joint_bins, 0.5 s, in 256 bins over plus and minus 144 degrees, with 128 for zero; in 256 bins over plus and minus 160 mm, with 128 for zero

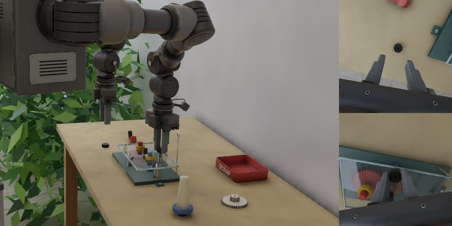R joints 89 -7 -127 83 -53 4 -9, 484 -2 65, 0 0 -100, 18 -98 0, 23. L joints 91 36 -122 119 -61 -13 -22, 418 260 102, 0 0 -100, -18 -98 0, 40. Torso joints 843. Base. Camera -437 -1348 627, 56 79 -26, 82 -56 5

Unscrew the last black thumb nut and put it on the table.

128 128 128 128 128 128 72 0 128 128 128 128 128 128 128 93 127 128 128 128
